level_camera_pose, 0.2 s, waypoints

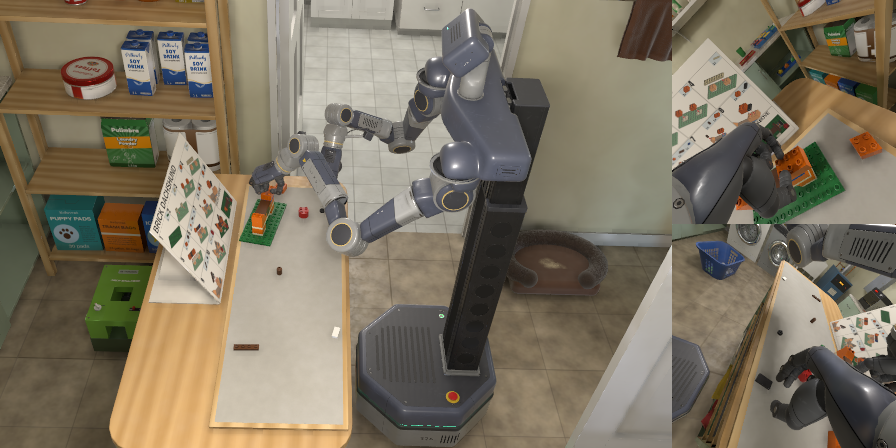R 40 1335 1617, 0 100 0, -26 0 -97, 26, tips 15 26 124, 24 67 125, 6 67 125, -10 40 66, -22 39 60. L -155 1306 1557, 0 100 0, 98 0 -19, 8, tips 17 -31 106, 18 -63 106, 6 -44 65, -10 -43 58, -22 -42 52. Base. Camera 2253, 3 67 74, 100 -4 0
R510834654500600500474500403026t500500500i500500500m500500500r500500500l500500500 L461827639500600500598500481008t500500500i500500500m500500500r500500500l500500500 B500500500

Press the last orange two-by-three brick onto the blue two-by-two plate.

L461826639500600500598500482013t499504501i499496500
